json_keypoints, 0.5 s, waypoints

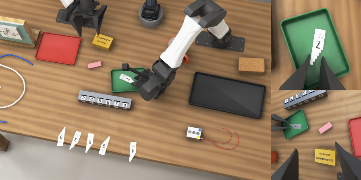R 203 -198 156, 47 31 -83, 7 -95 -32, 75. L 309 -4 20, -13 -47 -87, -96 27 0, 23. Camera 992 239 1647, -37 -13 -92, -21 98 -5
{"right": {"points": [147.1, -235.4, 255.4, 199.7, -153.1, 171.0, 206.3, -243.0, 141.0]}, "left": {"points": [323.7, 51.8, 125.5, 287.6, 1.5, 20.4, 329.4, -10.0, 20.6]}}

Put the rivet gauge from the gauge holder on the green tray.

{"left": {"points": [338.1, 84.3, 191.6, 279.4, 26.8, 92.0, 371.4, 3.3, 96.8]}}
